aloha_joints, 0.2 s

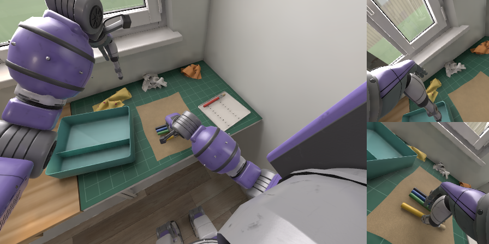R joints 12 15 -24 114 -3 -74 28, 401 -111 48, 0 0 -100, 100 2 0, 23, tips 15 28 124, 24 65 125, 6 66 126, -10 41 66. L joints 73 7 -43 85 21 -97 42, 581 11 306, 0 0 -100, -100 0 0, 96, tips 15 12 123, 21 -106 124, 4 -106 125, -13 -107 122. Torso joints 518. Base. Head -23 56. Camera 94 -28 601, 51 -22 -83, -40 -92 0
[1.280, 0.125, -0.749, 1.479, 0.371, -1.701, 0.732, 1.00, 0.015, 0.012, 0.123, 0.021, -0.106, 0.124, 0.004, -0.106, 0.125, -0.013, -0.107, 0.122, 0.209, 0.259, -0.427, 1.992, -0.058, -1.296, 0.490, 0.24, 0.015, 0.028, 0.124, 0.024, 0.065, 0.125, 0.006, 0.066, 0.126, -0.010, 0.041, 0.066, 0.518, 0.000, 0.000, 0.000, -0.409, 0.983]

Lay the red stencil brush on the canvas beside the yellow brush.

[1.280, 0.124, -0.750, 1.478, 0.370, -1.701, 0.732, 1.00, 0.015, 0.012, 0.123, 0.021, -0.106, 0.124, 0.004, -0.106, 0.125, -0.013, -0.107, 0.122, 0.218, 0.299, -0.392, 1.980, 0.004, -1.274, 0.464, 0.24, 0.015, 0.028, 0.124, 0.024, 0.065, 0.125, 0.006, 0.066, 0.126, -0.010, 0.040, 0.065, 0.518, 0.000, 0.000, 0.000, -0.409, 0.983]
